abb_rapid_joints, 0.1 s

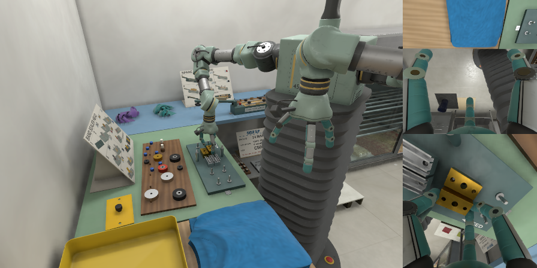R joints 52 90 -108 131 -154 63 -19, 189 -437 49, 0 -6 -100, -48 -87 5, 39, tips 0 -65 144, 7 4 146, -8 4 146. L joints 99 33 -84 112 -119 120 -50, 436 122 360, 0 0 -100, 0 -100 0, 142, tips 0 82 147, 71 -41 147, -71 -41 147. Torso joints 497. Base. Camera 971 299 674, -63 -63 -46, -69 72 -4
T_ROB_R: MoveAbsJ [51.6,90.0,-107.8,131.1,-154.1,62.9,-19.1], vmax, fine, tool0;
T_ROB_R: g_MoveTo 38.6;
T_ROB_R: Set_thumb [0.0,-65.3,144.0];
T_ROB_R: Set_index [6.6,3.9,146.2];
T_ROB_R: Set_middle [-8.0,3.7,146.1];
T_ROB_L: MoveAbsJ [99.4,32.9,-84.2,112.5,-119.2,119.8,-50.0], vmax, fine, tool0;
T_ROB_L: g_MoveTo 142.1;
T_ROB_L: Set_thumb [0.0,82.0,146.6];
T_ROB_L: Set_index [71.1,-41.1,146.5];
T_ROB_L: Set_middle [-71.1,-41.0,146.5];
Set_torso [497.2];
Set_base [0.0,0.0,0.0];

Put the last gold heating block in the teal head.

T_ROB_R: MoveAbsJ [51.0,89.3,-108.2,130.1,-154.6,61.8,-18.1], vmax, fine, tool0;
T_ROB_R: g_MoveTo 23.8;
T_ROB_R: Set_thumb [0.0,-54.3,144.4];
T_ROB_R: Set_index [4.2,-3.3,143.4];
T_ROB_R: Set_middle [-5.4,-3.3,143.2];
